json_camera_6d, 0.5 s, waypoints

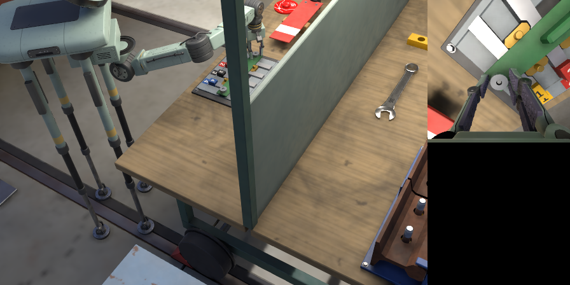R 200 -425 2374, 10 68 72, -97 22 -8, 39. Base. Camera 1507, -10 -68 -73
{"arm": {"position": [0.200, -0.425, 2.374], "rotation": [0.213, 0.697, -0.685, -0.972, 0.219, -0.079], "gripper": 0.039}, "base": [0.000, 0.000, 0.000]}

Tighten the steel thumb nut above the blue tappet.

{"arm": {"position": [0.186, -0.443, 2.333], "rotation": [0.275, 0.667, -0.693, -0.942, 0.331, -0.055], "gripper": 0.039}, "base": [0.000, 0.000, 0.000]}
